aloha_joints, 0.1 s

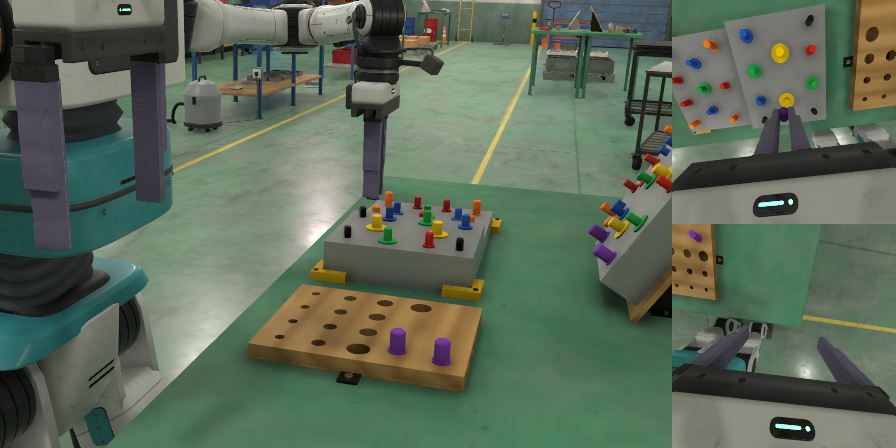R joints 117 78 -87 132 115 -108 58, 289 -309 244, 0 0 -100, 0 -100 0, 128. L joints 77 73 -73 124 -90 96 -130, 363 315 121, 0 0 -100, 0 -100 0, 16. Torso joints 391. Base. Camera 618 -824 413, -25 92 -29, 96 27 3
[1.348, 1.278, -1.267, 2.163, -1.573, 1.676, -2.264, 0.12, 2.043, 1.364, -1.516, 2.306, 2.006, -1.877, 1.015, 1.00, 0.391, 0.000, 0.000, 0.000]

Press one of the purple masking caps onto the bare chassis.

[1.317, 1.416, -1.259, 2.188, -1.564, 1.645, -2.372, 0.12, 2.043, 1.362, -1.516, 2.306, 2.005, -1.878, 1.015, 1.00, 0.391, 0.000, 0.000, 0.000]
